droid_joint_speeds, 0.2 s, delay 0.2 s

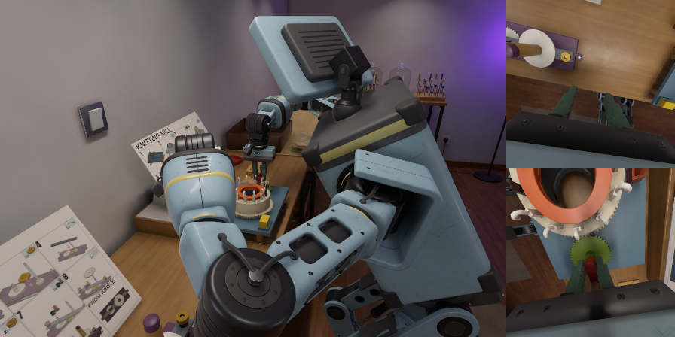R joints 137 49 -106 124 -83 81 -18, 425 -202 122, 0 1 -100, 100 2 0, 21. L joints 132 69 -82 127 -75 102 60, 387 309 212, 0 0 -100, 1 -100 0, 50. Torso joints 363. Base. Camera 120 774 620, 29 -86 -41, -95 -31 -4

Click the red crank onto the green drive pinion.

[-0.03, 0.00, -0.01, 0.00, -0.03, -0.02, 0.00, 1.00, 0.00, 0.00, 0.00, 0.00, 0.00, 0.00, 0.00, 0.55, 0.000, 0.000, 0.000, 0.00]
